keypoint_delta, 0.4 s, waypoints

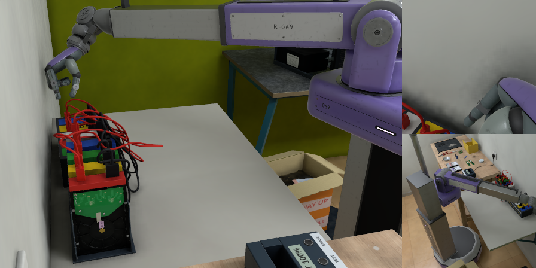R -365 453 1190, 21 86 -47, -93 3 -37, 7, tips 15 29 122, 15 66 123, 6 35 84, -8 31 77, -18 32 69. Base. Camera 604, 1 43 90, 100 -2 0

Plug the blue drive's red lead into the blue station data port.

R500475505496500498504500502t500500500i500501500m500500502r500500500l500500500 B500500499
